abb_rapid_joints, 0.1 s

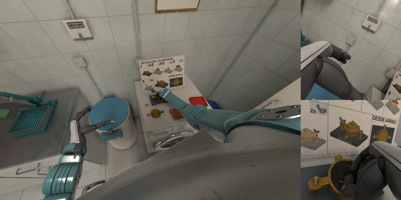R joints 28 17 -17 49 -11 -40 83, 571 -366 45, 30 18 -94, 57 -82 2, 2, tips 18 34 105, 18 59 107, 7 44 70. L joints -17 14 -23 136 -13 -36 90, 388 79 334, 54 -77 -33, -84 -54 -12, 96, tips 15 12 123, 21 -106 124, 4 -106 125. Torso joints 524. Base. Camera 86 -33 724, 56 -27 -78, -44 -90 0
T_ROB_R: MoveAbsJ [28.1,16.7,-17.3,48.7,-10.6,-40.4,83.4], vmax, fine, tool0;
T_ROB_R: g_MoveTo 2.2;
T_ROB_R: Set_thumb [17.6,34.4,105.4];
T_ROB_R: Set_index [18.2,59.2,107.3];
T_ROB_R: Set_middle [6.7,43.9,69.9];
T_ROB_L: MoveAbsJ [-17.4,14.2,-22.9,136.3,-13.0,-36.3,90.1], vmax, fine, tool0;
T_ROB_L: g_MoveTo 96.0;
T_ROB_L: Set_thumb [15.1,11.9,123.1];
T_ROB_L: Set_index [21.2,-105.6,124.3];
T_ROB_L: Set_middle [4.1,-106.2,125.3];
Set_torso [523.8];
Set_base [0.0,0.0,0.0];

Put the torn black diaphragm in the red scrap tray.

T_ROB_R: MoveAbsJ [28.0,16.7,-17.3,49.0,-10.6,-40.6,83.4], vmax, fine, tool0;
T_ROB_R: g_MoveTo 0.0;
T_ROB_R: Set_thumb [18.2,37.6,103.7];
T_ROB_R: Set_index [19.0,54.1,104.9];
T_ROB_R: Set_middle [6.7,43.9,66.8];
Set_base [-0.3,-0.1,0.0];
